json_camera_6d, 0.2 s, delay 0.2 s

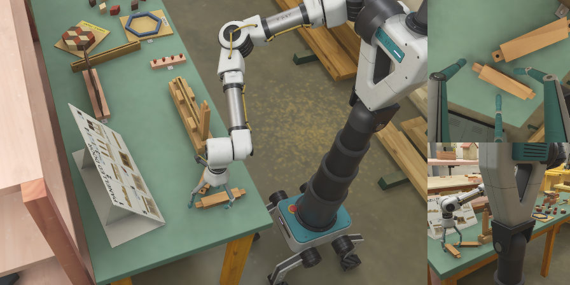R 5 195 1532, -3 58 81, 94 -26 22, 110, tips 0 -92 200, 40 24 200, -41 23 200. Base. Camera 1374, 6 -59 -80
{"arm": {"position": [0.005, 0.195, 1.532], "rotation": [-0.341, -0.770, 0.539, 0.940, -0.261, 0.221], "gripper": 0.110, "thumb": [0.000, -0.092, 0.200], "index": [0.040, 0.024, 0.200], "middle": [-0.041, 0.023, 0.200]}, "base": [0.000, 0.000, 0.000]}

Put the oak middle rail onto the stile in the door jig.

{"arm": {"position": [0.007, 0.201, 1.542], "rotation": [-0.340, -0.770, 0.540, 0.940, -0.260, 0.222], "gripper": 0.111, "thumb": [0.000, -0.092, 0.200], "index": [0.040, 0.023, 0.200], "middle": [-0.041, 0.023, 0.200]}, "base": [0.000, 0.000, 0.000]}
